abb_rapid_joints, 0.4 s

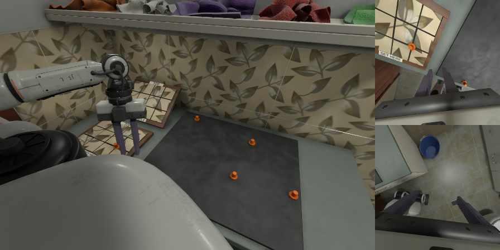R joints 135 61 -117 102 -67 98 -142, 419 -336 220, 0 0 -100, 0 -100 0, 128. L joints 90 121 -89 120 -77 98 63, 177 490 73, -11 -21 -97, 89 -45 -1, 32. Torso joints 314. Base. Head 56 38. Camera 118 72 476, 44 65 -62, 83 -56 0
T_ROB_R: MoveAbsJ [134.6,60.9,-117.2,102.3,-67.4,98.2,-141.9], vmax, fine, tool0;
T_ROB_R: g_MoveTo 128.0;
T_ROB_L: MoveAbsJ [89.9,121.2,-88.7,119.8,-77.3,97.8,62.7], vmax, fine, tool0;
T_ROB_L: g_MoveTo 31.8;
Set_torso [313.7];
Set_base [0.0,0.0,0.0];
Set_head [56.0,38.0];

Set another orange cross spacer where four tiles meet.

T_ROB_R: MoveAbsJ [134.5,60.9,-117.2,102.3,-67.4,98.1,-141.9], vmax, fine, tool0;
T_ROB_L: MoveAbsJ [90.0,111.9,-88.9,132.3,-76.1,95.4,72.3], vmax, fine, tool0;
Set_base [-0.1,0.0,0.0];
